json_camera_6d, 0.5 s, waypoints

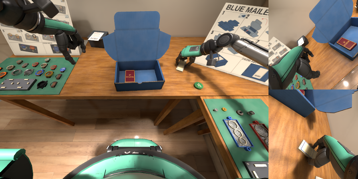R 300 -162 564, 12 33 94, -87 -41 26, 23, tips 15 19 124, 15 71 126, 6 43 75, -10 40 66, -21 39 60. L -220 -135 352, 0 57 82, -21 80 -56, 39, tips 15 -9 124, 15 -84 125, 6 -43 74, -10 -40 66, -22 -39 60. Base. Head 0 48. Camera 1272, 0 -56 -83
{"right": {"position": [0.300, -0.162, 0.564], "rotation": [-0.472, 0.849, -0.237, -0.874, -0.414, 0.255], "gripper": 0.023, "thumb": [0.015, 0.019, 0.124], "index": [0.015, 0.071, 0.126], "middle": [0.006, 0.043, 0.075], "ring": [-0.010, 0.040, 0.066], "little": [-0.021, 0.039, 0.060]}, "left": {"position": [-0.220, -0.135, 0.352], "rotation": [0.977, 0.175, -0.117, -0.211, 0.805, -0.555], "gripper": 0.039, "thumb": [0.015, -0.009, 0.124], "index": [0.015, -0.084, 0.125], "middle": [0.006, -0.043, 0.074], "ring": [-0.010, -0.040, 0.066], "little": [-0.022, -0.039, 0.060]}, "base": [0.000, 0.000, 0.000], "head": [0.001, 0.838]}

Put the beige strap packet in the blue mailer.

{"right": {"position": [0.297, -0.167, 0.542], "rotation": [-0.472, 0.849, -0.237, -0.873, -0.415, 0.255], "gripper": 0.007, "thumb": [0.016, 0.027, 0.123], "index": [0.016, 0.064, 0.124], "middle": [0.007, 0.043, 0.069], "ring": [-0.010, 0.040, 0.061], "little": [-0.020, 0.040, 0.055]}, "left": {"position": [-0.220, -0.135, 0.352], "rotation": [0.977, 0.175, -0.117, -0.211, 0.804, -0.555], "gripper": 0.040, "thumb": [0.015, -0.009, 0.124], "index": [0.015, -0.084, 0.125], "middle": [0.006, -0.043, 0.074], "ring": [-0.010, -0.040, 0.066], "little": [-0.021, -0.039, 0.059]}, "base": [0.000, 0.000, 0.000], "head": [0.001, 0.837]}
